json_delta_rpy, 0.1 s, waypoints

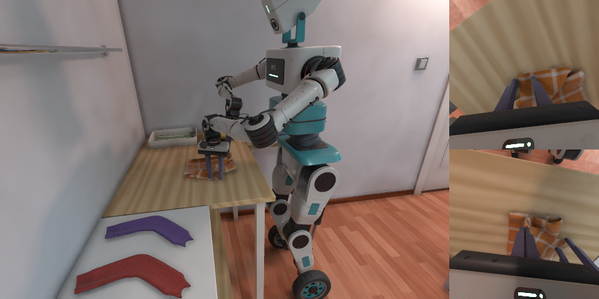R 360 -94 827, 24 4 -97, 4 100 5, 3. L 434 59 793, 1 -5 -100, 91 -41 3, 40. Base. Camera 519 981 1322, -13 -91 -40, -98 17 -6

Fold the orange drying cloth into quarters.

{"right": {"position": {"x": 0.2, "y": 0.3, "z": 1.2}, "rotation": {"roll": 0.1, "pitch": 0.0, "yaw": 0.0}, "grip": 0.00}, "left": {"position": {"x": 1.5, "y": -1.9, "z": 0.0}, "rotation": {"roll": 0.0, "pitch": -0.4, "yaw": -0.4}, "grip": 0.17}, "base": {"forward": 0.5, "left": -0.1, "turn_left": 0.0}}
